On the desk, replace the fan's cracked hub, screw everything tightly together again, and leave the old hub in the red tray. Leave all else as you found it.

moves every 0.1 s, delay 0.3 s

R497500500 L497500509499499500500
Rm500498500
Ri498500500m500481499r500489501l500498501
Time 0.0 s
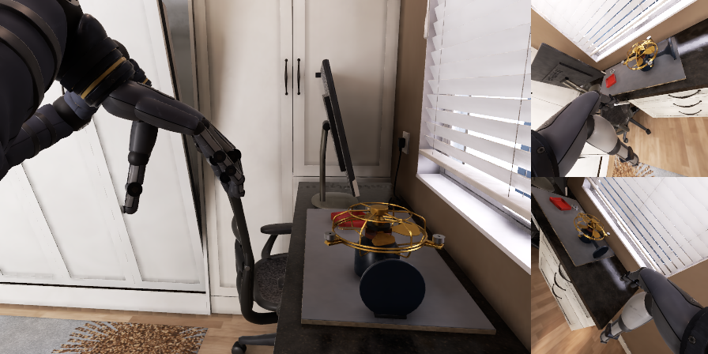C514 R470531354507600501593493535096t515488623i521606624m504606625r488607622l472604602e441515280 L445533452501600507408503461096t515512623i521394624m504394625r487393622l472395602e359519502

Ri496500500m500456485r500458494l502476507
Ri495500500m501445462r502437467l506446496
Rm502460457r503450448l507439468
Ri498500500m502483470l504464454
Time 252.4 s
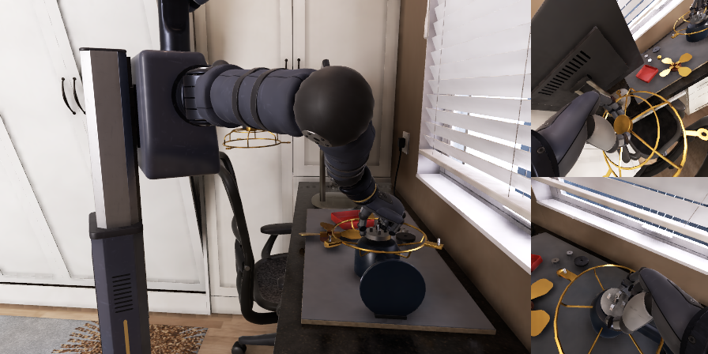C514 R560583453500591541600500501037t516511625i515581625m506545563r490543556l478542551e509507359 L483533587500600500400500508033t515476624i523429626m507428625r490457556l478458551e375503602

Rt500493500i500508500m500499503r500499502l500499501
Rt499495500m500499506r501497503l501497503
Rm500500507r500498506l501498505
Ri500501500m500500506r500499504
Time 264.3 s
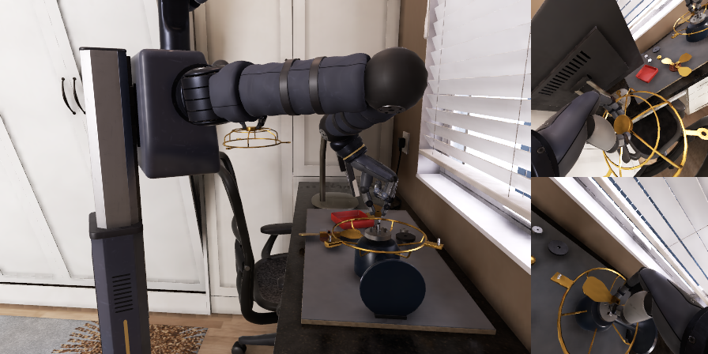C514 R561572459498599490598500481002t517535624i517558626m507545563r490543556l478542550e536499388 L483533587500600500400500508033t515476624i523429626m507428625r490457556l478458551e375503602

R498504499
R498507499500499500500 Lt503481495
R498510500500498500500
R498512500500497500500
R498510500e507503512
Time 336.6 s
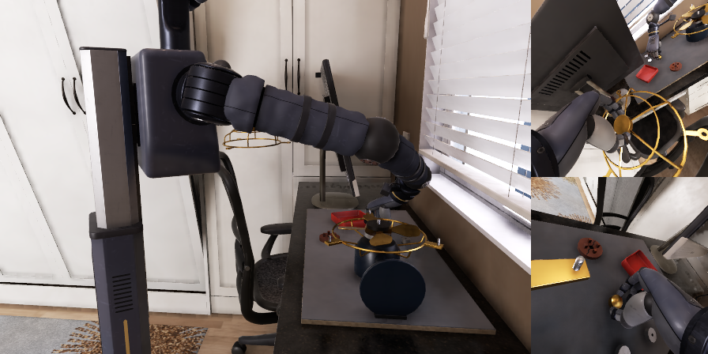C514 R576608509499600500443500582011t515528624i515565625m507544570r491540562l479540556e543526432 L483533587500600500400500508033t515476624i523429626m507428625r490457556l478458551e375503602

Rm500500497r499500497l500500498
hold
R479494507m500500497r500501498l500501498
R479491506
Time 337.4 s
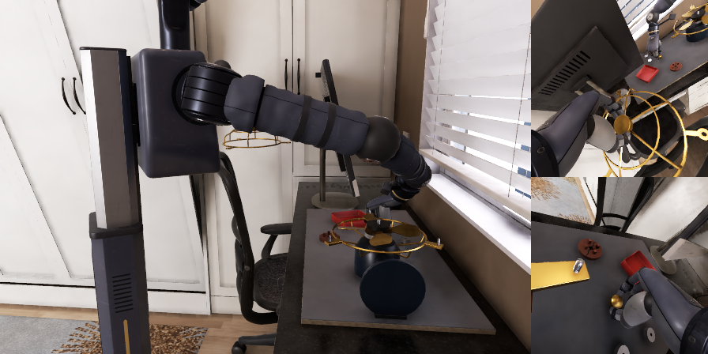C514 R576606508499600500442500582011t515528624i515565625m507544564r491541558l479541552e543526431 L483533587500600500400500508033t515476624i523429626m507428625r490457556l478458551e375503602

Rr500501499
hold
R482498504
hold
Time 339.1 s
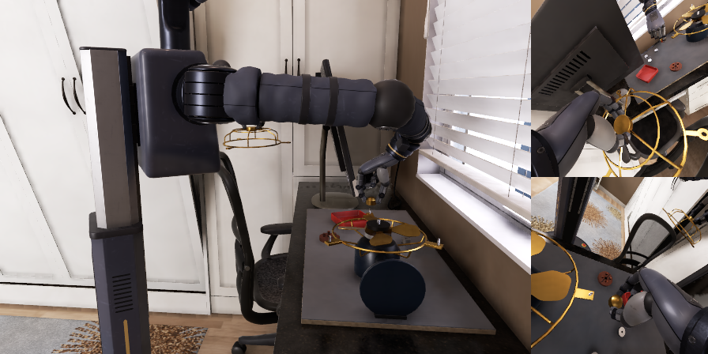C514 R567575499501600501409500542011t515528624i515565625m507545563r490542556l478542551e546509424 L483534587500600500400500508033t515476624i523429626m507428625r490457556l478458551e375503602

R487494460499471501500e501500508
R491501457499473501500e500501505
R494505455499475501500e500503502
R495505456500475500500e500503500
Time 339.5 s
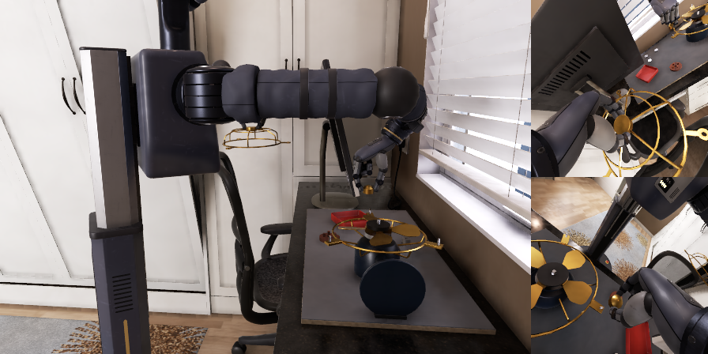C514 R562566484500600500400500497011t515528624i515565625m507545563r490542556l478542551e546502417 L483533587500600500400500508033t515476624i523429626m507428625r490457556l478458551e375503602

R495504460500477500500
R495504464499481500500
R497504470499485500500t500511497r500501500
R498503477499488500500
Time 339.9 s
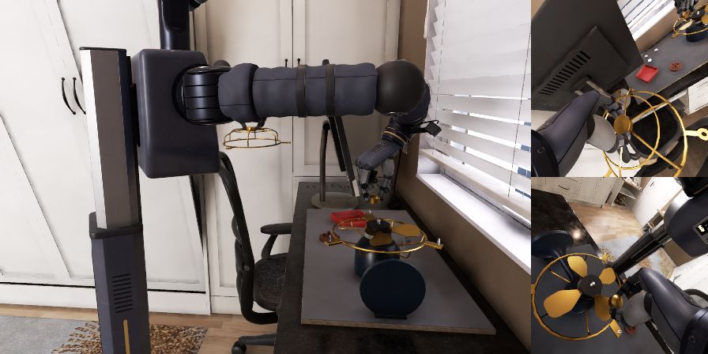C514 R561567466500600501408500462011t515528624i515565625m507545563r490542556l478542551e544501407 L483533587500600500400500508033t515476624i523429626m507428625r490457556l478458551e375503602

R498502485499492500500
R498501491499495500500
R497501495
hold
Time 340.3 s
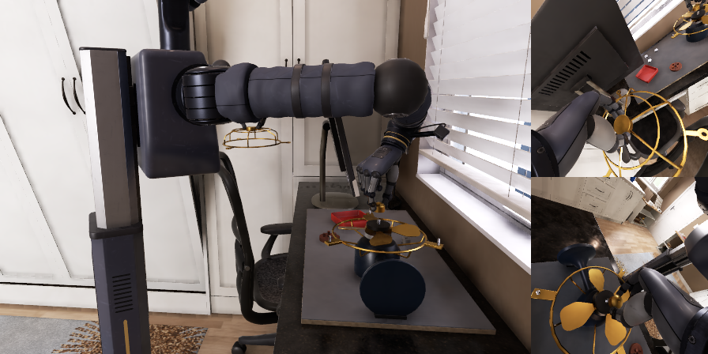C514 R561568456500600500416500445011t514529624i515565625m507545563r490543556l478542551e542501401 L483533587500600500400500508033t515476624i523429626m507428625r490457556l478458551e375503602

hold
hold
hold
hold
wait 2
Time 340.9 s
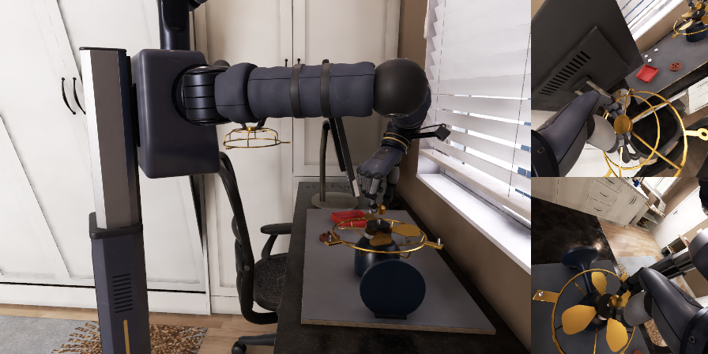C514 R560568455500600500417500444011t514529624i515565625m507545563r490543556l478542551e541501400 L483533587500600500400500508033t515476624i523429626m507428625r490457556l478458551e375503602

hold
R498504499
R498508499
R498509499
R498507499
R498504500
R498502500
R497502500
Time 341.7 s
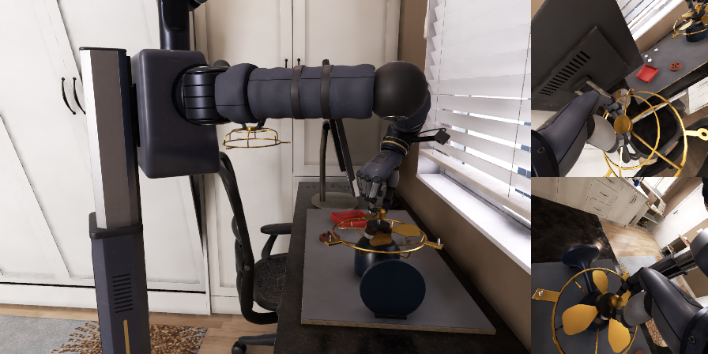C514 R560571454500600500417499444011t514529624i515565625m507545563r490543556l478542551e542503401 L483533587500600500400500508033t515476624i523429626m507428625r490457556l478458551e375503602

Rt502511497
R498502498
hold
Re507503520
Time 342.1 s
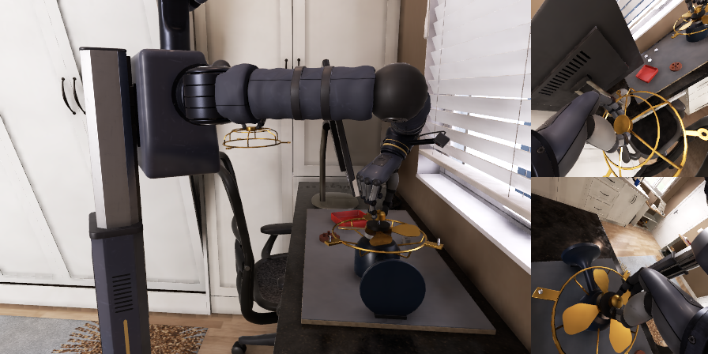C514 R560572455500600500417500444011t514529624i515565625m507545563r490543556l478542551e542503401 L483533587500600500400500508033t515476624i523429626m507428625r490457556l478458551e375503602

R499501499
hold
R498502499
hold
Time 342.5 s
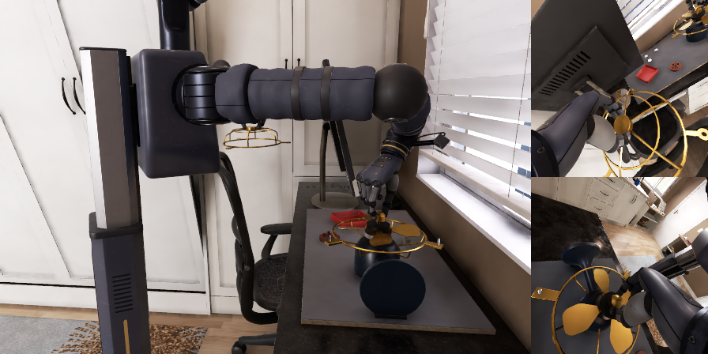C514 R560573454500600500417500444011t515529624i515565625m507545563r490543556l478542551e542503401 L483533587500600500400500508033t515476624i523429626m507428625r490457556l478458551e375503602

hold
R498500499
hold
Rt502513497i502488497
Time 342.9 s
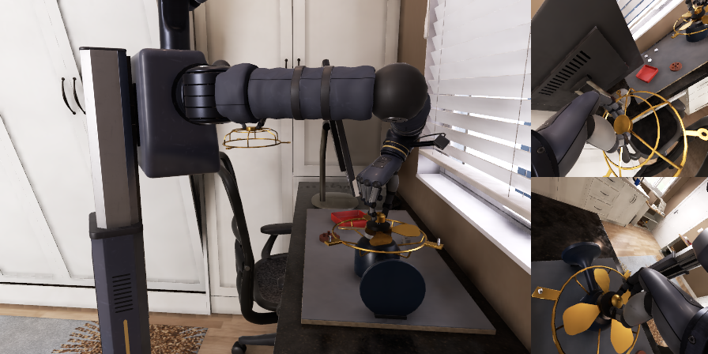C514 R560573455500600500417500444011t515529624i515565625m507545563r490543556l478542551e542503401 L483533587500600500400500508033t515476624i523429626m507428625r490457556l478458551e375503602

R498503499t503518495i503483495
R498505499500501500500t502519494i503482494
R498504499500511500500i503481494
R498502499500522500500e504505512
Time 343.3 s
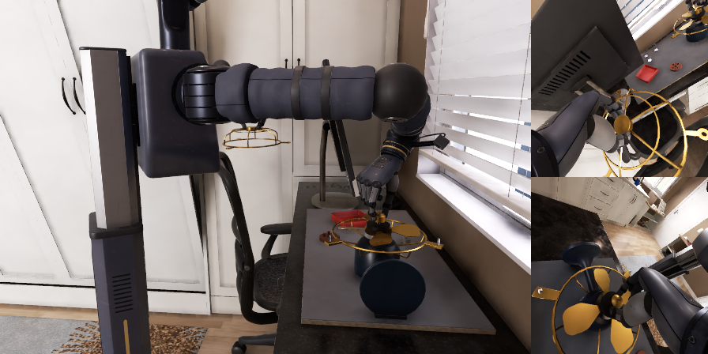C514 R560573455500600500417500444011t515529624i515565625m507545563r490543556l478542551e542503401 L483533587500600500400500508033t515476624i523429626m507428625r490457556l478458551e375503602

R498501498500535499500
R498501498500546499500
R498501498501551500500e496508490
R499501499501551500500
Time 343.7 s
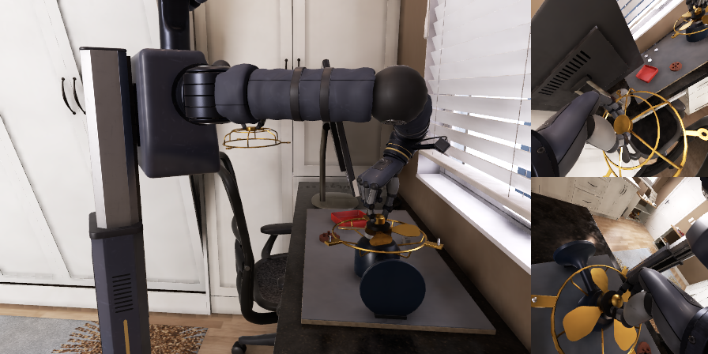C514 R560575455500600500407500464010t514530624i516565625m507545563r490543556l478542551e540504397 L483534587500600500400500508033t515476624i523429626m507428625r490457556l478458551e375503602

R499501499500551500500t504519494
R498501499500551500500e489503482
R498501499500551499500
R499501499500551499500
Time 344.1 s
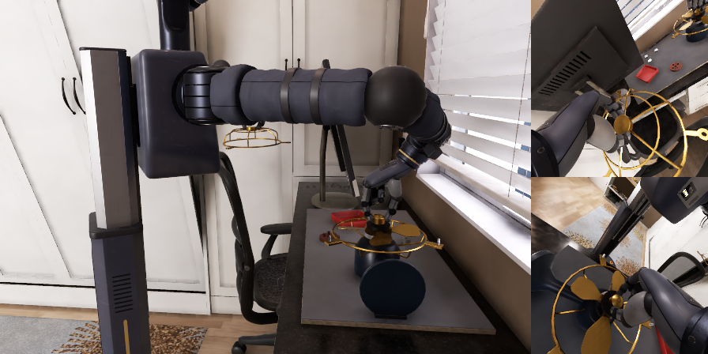C514 R560575455500600500408500539010t514530624i516565625m507545563r490543556l478542551e533506383 L483533587500600500400500508033t515476624i523429626m507428625r490457556l478458551e375503602

R499501499500551500500
R498501499500549500500e490497489
R498501499500544500500
R498501499500538500500
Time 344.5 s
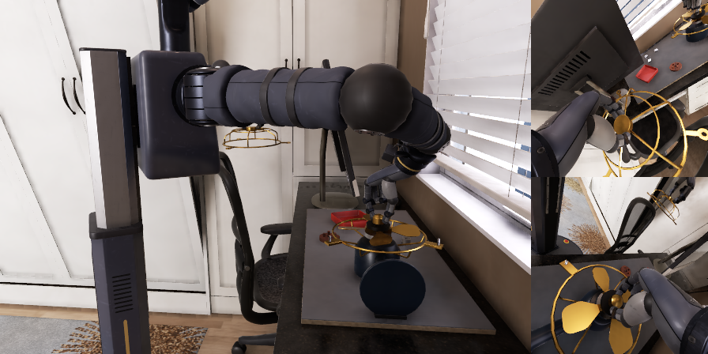C514 R560575455500600500461500592010t515529624i516565625m507545563r490543556l478542551e520506368 L483533587500600500400500508033t515476624i523429626m507428625r490457556l478458551e376504602

R498501499500535500500
R498501499500533500500
R498501499500532500500
R498501500500533500500
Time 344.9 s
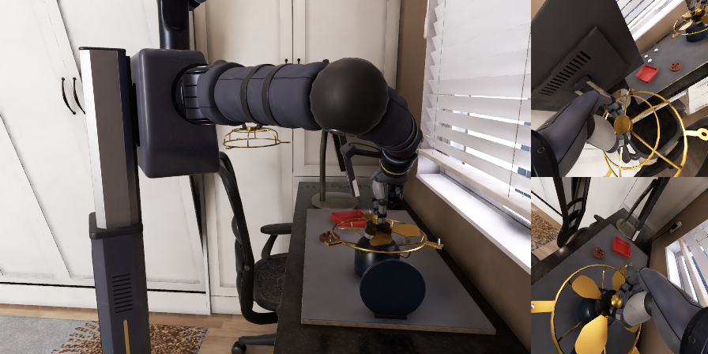C514 R560575455500600500517500599010t515529624i516565625m507545563r490543556l478542551e513505362 L483533587500600500400500508033t515476624i523429626m507428625r490457556l478458551e375503602

R498501500499535500500
R499501500499536500500
R499501500500539500500
R499501500500545499500
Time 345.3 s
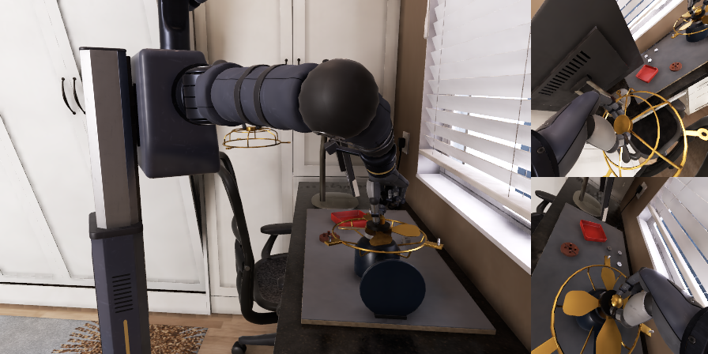C514 R560575455500600500562500579010t515529624i516565625m507545563r490543556l478542551e510505360 L483533587500600500400500508033t515476624i523429626m507428625r490457556l478458551e375503602

R499501500500549500500e548504546
R499501500499551500500t504520494
R499501500499552500500e548503559
R499501500499552500500
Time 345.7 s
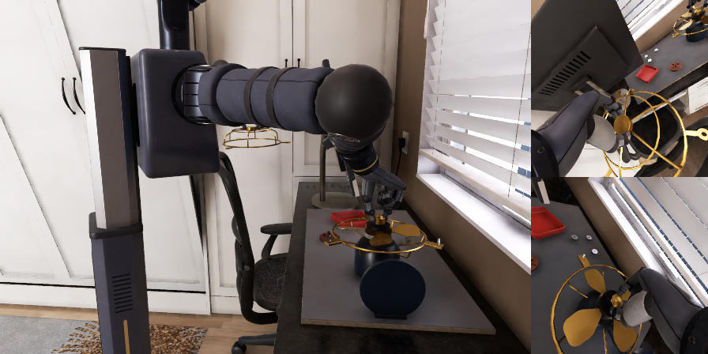C514 R560575455500600501598500521010t514529624i516564625m507545563r490543556l478542551e522507369 L483533587500600500400500508033t515476624i523429626m507428625r490457556l478458551e375503602

R499501500499552500500
R499501500499552501500e528507553
R499501500499549501500e523496549
R499500500499540501500e518487542
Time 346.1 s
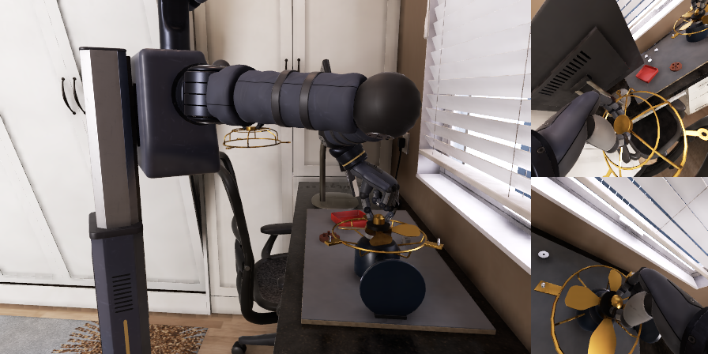C514 R560575455500600501589500455011t514529624i516564625m507545563r490543556l478542551e533508384 L483533587500600500400500508033t515476624i523429626m507428625r490457556l478458551e375503602

R499500500500528501500t506521493i502484495e512486532 Le525498513
R499500500500515501500
hold
hold
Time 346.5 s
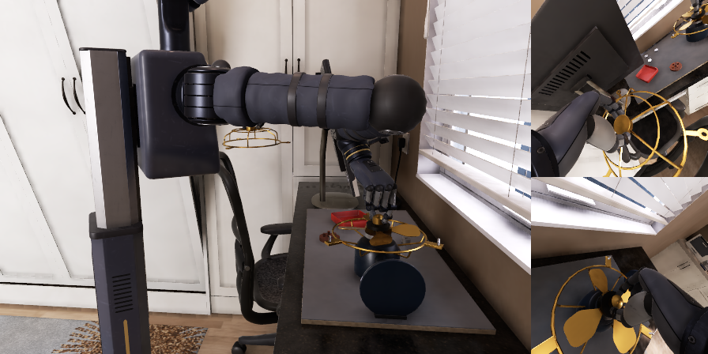C514 R560575455501600500540500408010t514529624i516564625m507545563r490543556l478542551e541507398 L483533587500600500400500508033t515476624i523429626m507428625r490457556l478458551e376504602

hold
Rt503514496i502488497e506498516
R499501500500498500500t501504499i501496499e505493516
R499501500500489500500t500499500i500501500e504490512
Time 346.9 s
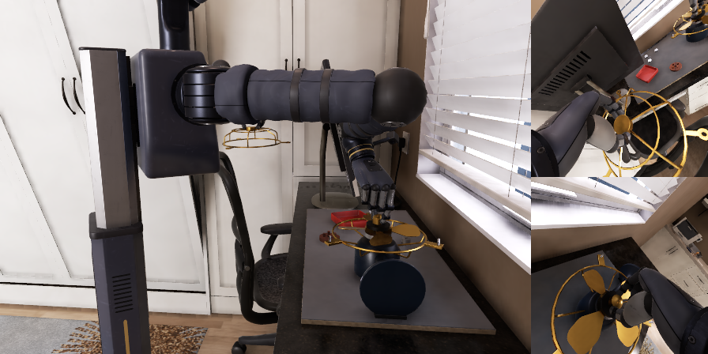C514 R560575455500600500527500404010t515529624i515564625m507545563r490543556l478542551e542505401 L482533587500600500400500508033t515476624i523429626m507428625r490457556l478458551e375503602

R499501500500478501500t500498500i500502500
R499501499500465501500t500497500i500502500
R498501499500454500500t500495500i500503500m500500501e494493486
R497500498500450500500t500494500i500504500m500499505r500498504l501498503
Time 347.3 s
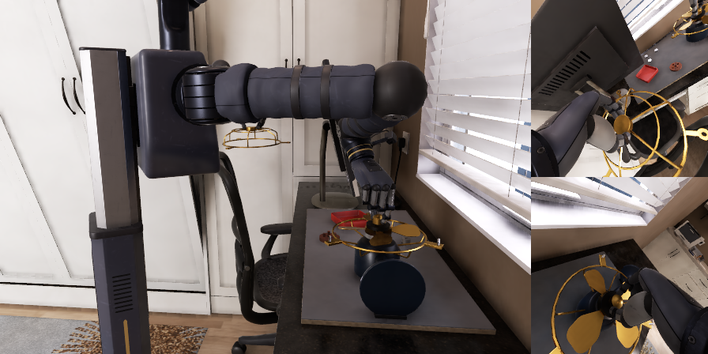C514 R560575455501600500534499406012t515528624i515566625m507545563r490543556l478542551e542502401 L482533587500600500400500508033t515476624i523429626m507428625r490457556l478458551e375503602

R498500499500449500500t500496500m500500506r500499503l501498506
R498501499500449500500m499500506r500498507
R498501498500449500500m499500506l500500502
R499500498500449500500m500500502r500499505l500500502
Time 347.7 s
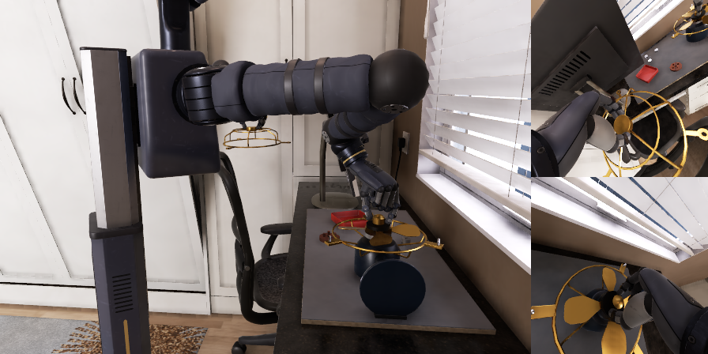C514 R560575455500600500583500444019t515523624i515570625m507544565r490542557l478541552e537499390 L483533587500600500400500508033t515476624i523429626m507428625r490457556l478458551e375503602

R498501498501450500500m500500502r500500502
R498501498501455500500m500500502r500500502l500500502
R499501497501461500500m500500502l500500502e495496497
R499501498501464500500
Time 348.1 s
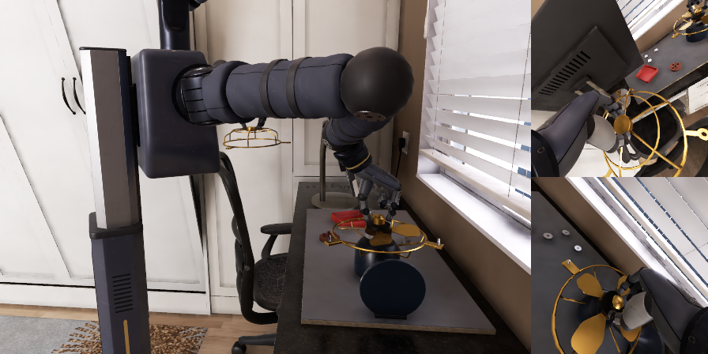C514 R560575455499600499596501528022t515521624i515572625m506544572r490540565l479539557e519502367 L483533587500600500400500508033t515476624i523429626m507428625r490457556l478458551e375503602

R500500498501467500500m500500501
R499500498500469500500
R498500498500470500500e522495516
R497501499500470500500
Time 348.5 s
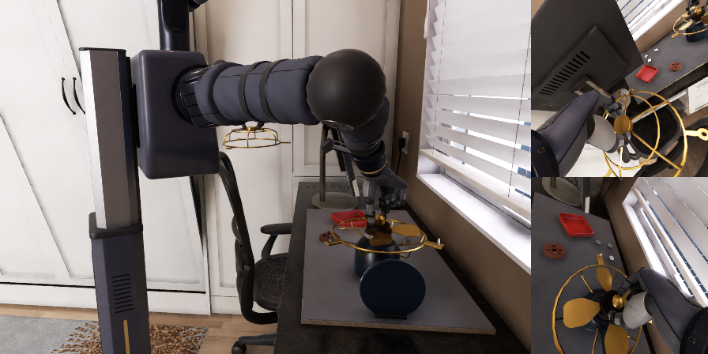C514 R560575455500600499569501573022t515521624i515572625m506544573r490540566l478539559e512502361 L483533587500600500400500508033t515476624i523429626m507428625r490457556l478458551e376503602

R497502499500468500500
R498500499500467500500
R497500500500463500500
R496500500500457501500
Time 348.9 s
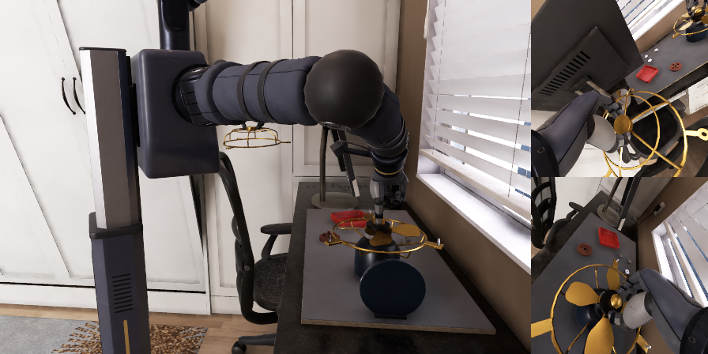C514 R560575455500600499530501595021t515521624i515572625m506544574r490540566l478539560e512502362 L483533587500600500400500508033t515476624i523429626m507428625r490457556l478458551e375503602

R496500500500452501500
R497500500500449500500
R498501499500448500500e544500557
R498501499500449500500
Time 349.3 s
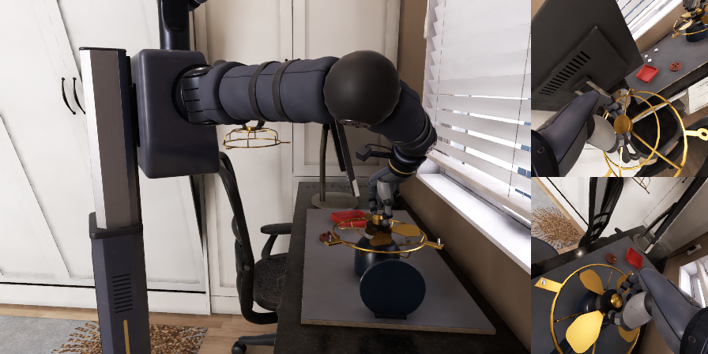C514 R560575455500600499474501597021t515521624i515572625m506544574r490540566l478539560e520502368 L483533587500600500400500508033t515476624i523429626m507428625r490457556l478458551e375503602

R498499499500449500500
R497500498499449500500e532502560
R498501498499449500500
R499500498499449499500
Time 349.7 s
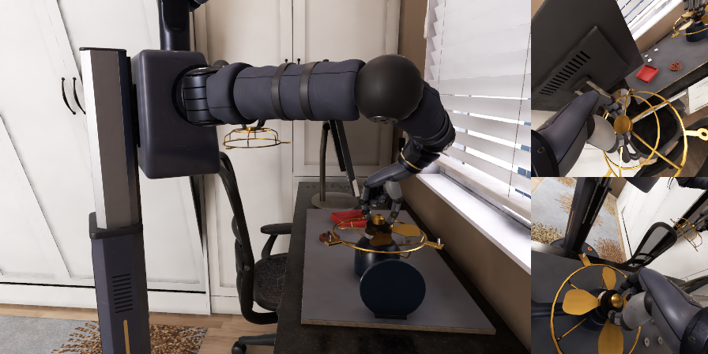C514 R560575455500600501410500543021t515521624i515572625m506544574r490540566l478539560e535502387 L483533587500600500400500508033t515476624i523429626m507428625r490457556l478458551e376503602

R498501498499455499500e517502546
R498500499499465500500
R498500498499478500500
R498501498499491499500
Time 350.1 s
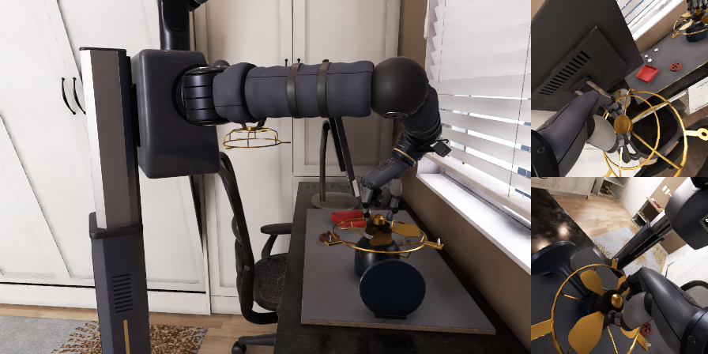C514 R560575455500600501403500476021t515521624i515572625m506544574r490540566l478539560e540501397 L483533587500600500400500508033t515476624i523429626m507428625r490457556l478458551e375503602

hold
R499501498500500500500
hold
R498500499
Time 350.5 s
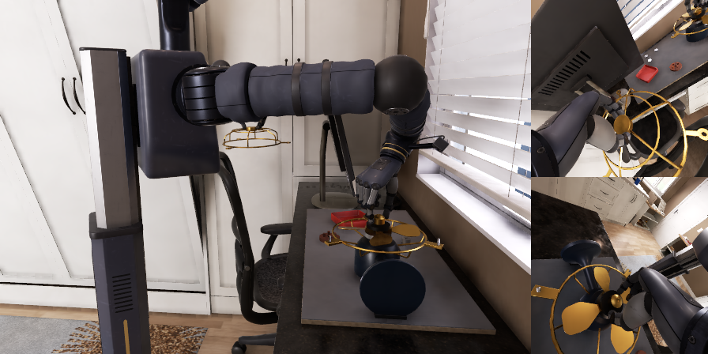C514 R560575455500600500418500443021t515521624i515572625m506544574r490540566l478539560e542500403 L483533587500600500400500508033t515476624i523429626m507428625r490457556l478458551e375503602

Rt500505500i500495500
hold
R498501498500501500500i500495500
Rt500504500i500495500
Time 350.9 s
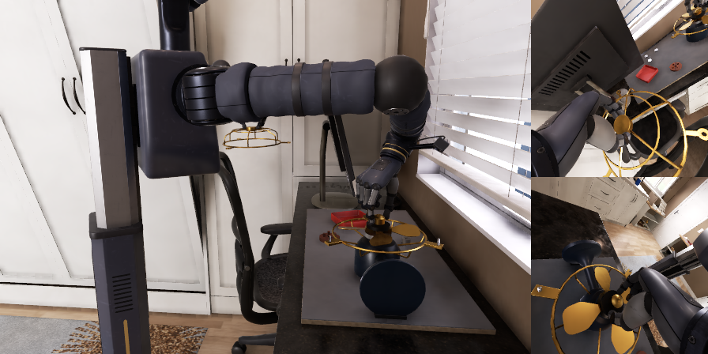C514 R560575455500600500418500443020t515522624i515571626m506544574r490540566l478539560e542500403 L483533587500600500400500508033t515476624i523429626m507428625r490457556l478458551e375503602

R498501499500501499500
R498500499500501499500t500499500i500498499
R498500499500507500500t501510497i502488496m500500499r500500499l501500499e506504519
R498501499500517500500t502520494i503479493m500500497r500500497l501500497
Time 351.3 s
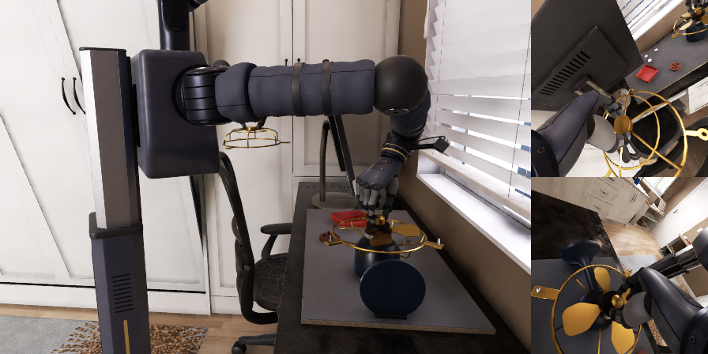C514 R560575455500600500417500444013t515527624i515567626m506544574r490540566l478539560e542500402 L483533587500600500400500508033t515476624i523429626m507428625r490457556l478458551e375503602

R499500499500529500500t503527491i505474490
R499500498500541500500t503523493i504477492m500500497r500500497l500500497e500509500
R499500497499548500500t504524491i501475490m500500497r500500497l500500498
R499500497500550499500t508525491i497475489m500500497r500500497l500500498e496507490
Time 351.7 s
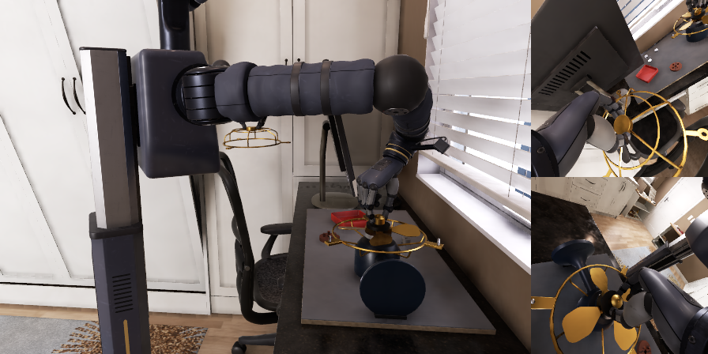C514 R560575455500600500406500467011t514528624i518565625m506544572r490540564l479539557e541501399 L483533588500600500400500508033t515476624i523429626m507428625r490457556l478458551e375503602

R499500499500551499500t510525491i502475490m500500497r500500497l501501498
R499500498500552500500t509523492i502478491m500500497r500500497l501501498
R498500496500551500500t510522492i494478490m500500497l500501498e487503481
R497500496500551499500t513523492i492476489m500500497r500501498l500500498e486500481
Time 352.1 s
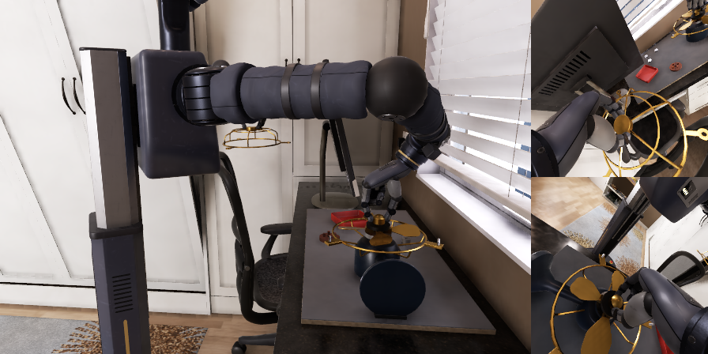C514 R560575455500600500405500530009t511529623i520563625m506544568r490540561l479540555e537502389 L483533587500600500400500508033t515476624i523429626m507428625r490457556l478458551e375503602

R498500498500550499500t512524491i501477490m500500497l500501498e487500485
R497500498500549500500t507521493i502481493m500501498r499501499
R496500497500545500500t507517495i499483494r499501499l500501499
R496500498500539500500t504516495i501485495m500501499
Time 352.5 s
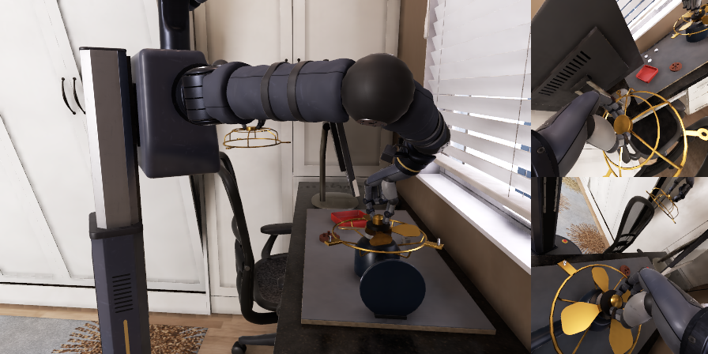C514 R561575455500600500454500589010t515529624i518564625m506544565r491540558l479541552e526502373 L483533587500600500400500508033t515476624i523429626m507428625r490457556l478458551e375503602

R495500498500534500500t503514496i502487496r500501499
R495501499499532500500t502512497i501489497r500502499
R495501500499531500500t502513496i502488496
R496500500499531500500t502517495i502485495
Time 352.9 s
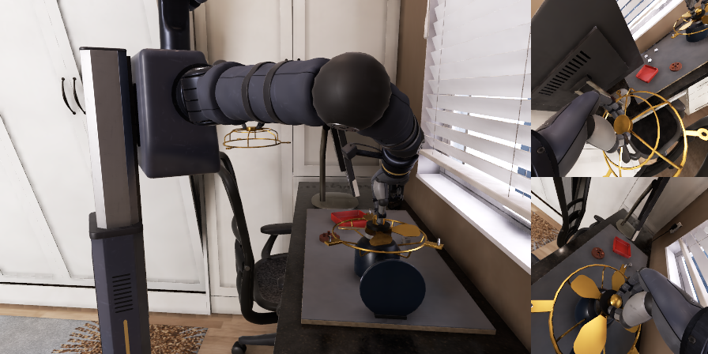C514 R561575455500600500516500599011t519528624i515564625m506545563r490541557l478542551e515503363 L483533587500600500400500508033t515476624i523429626m507428625r490457556l478458551e375503602

R496500500499532500500t502519494i503483494
R496500500499534499500t503522493i504479493
R497500500499536499500t503522492i504479492
R497500501499539499500t503523492i504477492
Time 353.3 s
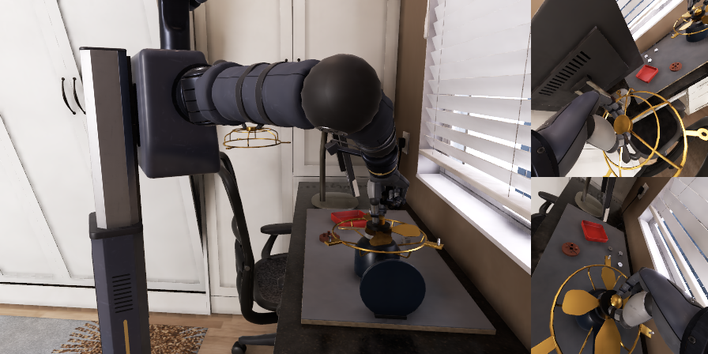C514 R560575454499600500565501576011t518529624i515564625m506545562r490543556l478542551e511504360 L483533587500600500400500508033t515476624i523429626m507428625r490457556l478458551e375503602

R497500501499544500500t503522493i503478492
R497500501499549500500
R497500502499551500500t504520494i500480493e551502557
R498500502498551500500t504518494i500483494
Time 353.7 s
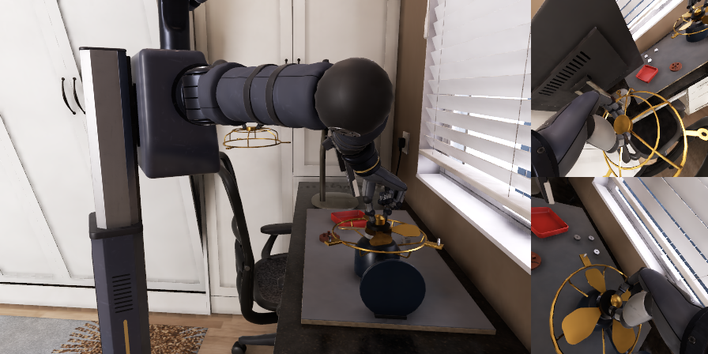C514 R560575454499600501594500534010t517529624i518564625m506545562r490543556l478542551e516504364 L483533587500600500400500508033t515476624i523429626m507428625r490457556l478458551e375503602

R498500501498551500500t504516495i501485495e541503561
R498500501498551500500t504513497i502488497
R498500501498551500500t503512497i501489497e526509552
R498500501499547500500t503511497i501490497e521498547
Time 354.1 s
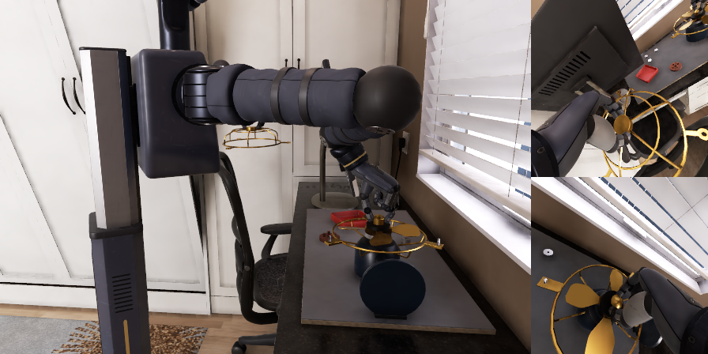C514 R560575454499600501592501460011t516528624i515564625m506545562r490543556l478542551e531506380 L483533587500600500400500508033t515476624i523429626m507428625r490457556l478458551e375503602

R498500501499538500500t503510498i501491498e517489540
R498499501499526500500e512489532 Le526502513
R499499501499512501500t502511497i501490497
Rt501509497i501490497
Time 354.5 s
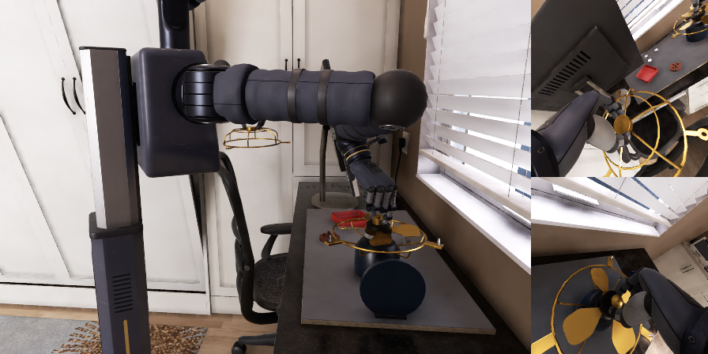C514 R560575454500600501543501410011t517528624i515564625m506545562r490543556l478542551e540506397 L483534587500600500400500508033t515476624i523429626m507428625r490457556l478458551e375502602

R498500500t501506498i501492498
Rt501507498i501492498
Rt501505499i501495499
R498500500t500501500i500499500e505497516
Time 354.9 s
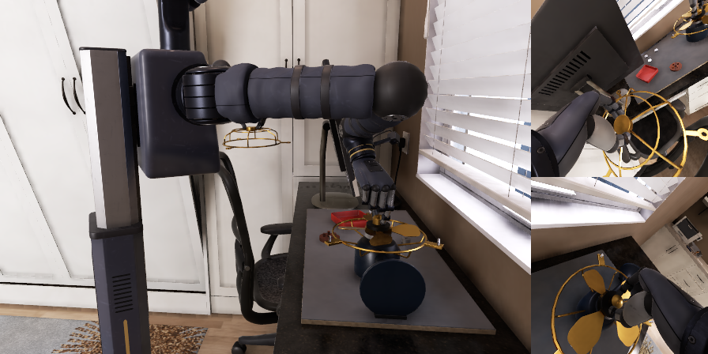C514 R560575455500600500527500404011t517528624i515565625m506545562r490543556l478542551e542503401 L483533587500600500400500508033t515476624i523429626m507428625r490457556l478458551e375503602

R498501500500495500500t500499500i500501500e505492516
R498501500500485500500t500498500i500502500e503492511 Le525500513
R498501499500474500500t500496500i500503500
R498501499500461500500t500495500i500505500m500500502r500499501l500499501
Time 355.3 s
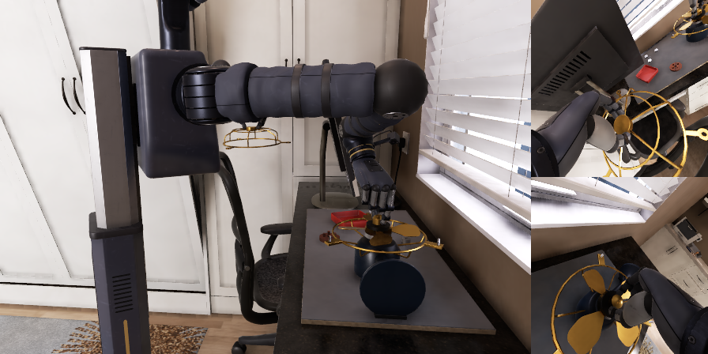C514 R560575455500600500528500404013t517528624i515566626m506545562r490543556l478542551e542502402 L483533587500600500400500508033t515476624i523429626m507428625r490457556l478458551e375503602

R498500499500453500500t499496500m500499506r500500503
R498500498500450499500r500499504l500498505 Lt502482496
R498501498500449499500m500500506r500497504l500499504
R498501498500449500500t499500500m500500506r500498505l501498504e479499467
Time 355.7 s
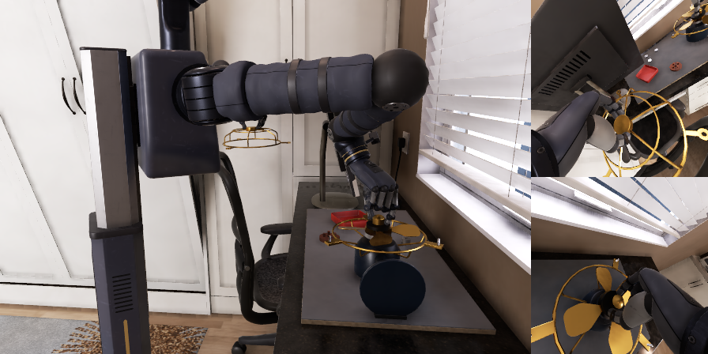C514 R560575455499600500569501427019t517523624i515571626m506545564r490542557l478541551e540498397 L483533588500600500400500508033t515476624i523429626m507428625r490457556l478458551e375503602

R497501498500449500500t499500500r500499505l501499504
R498501498500449500500m500499503l501500504
R498501498500451500500l500500502
R498501498501457500500m500500501r500500501l500500501
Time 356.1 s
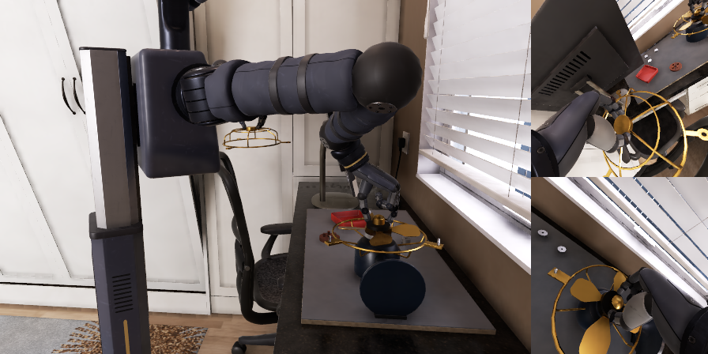C514 R560575455499600500600501495021t516522624i515573626m506544572r490540562l478539556e530498379 L483533587500600500400500508033t515477624i523429626m507428625r490457556l478458551e375503602

R499501497501462500500r500500501
R499501498501465500500
R498501498501468501500
R498501498500471500500
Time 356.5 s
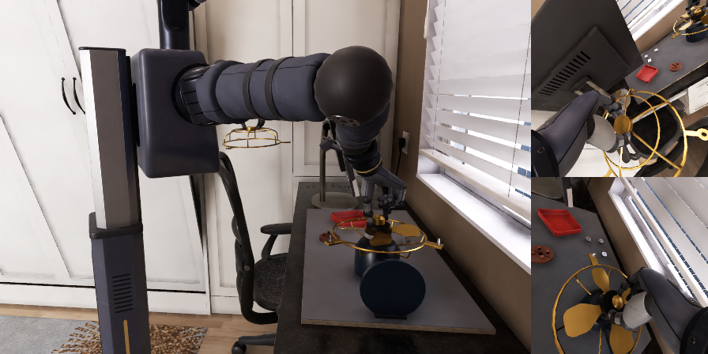C514 R560575455500600499575501566021t515522624i515573626m507543574r490540566l479539559e513502362 L483533587500600500400500508033t515477624i523429626m507428625r490457556l478458551e375503602

R498500498500471500500e523496518
R498501498500469500500 Lt502483496i501509498m498509497
R497501499500468500500e530501523
R497500500500467500500
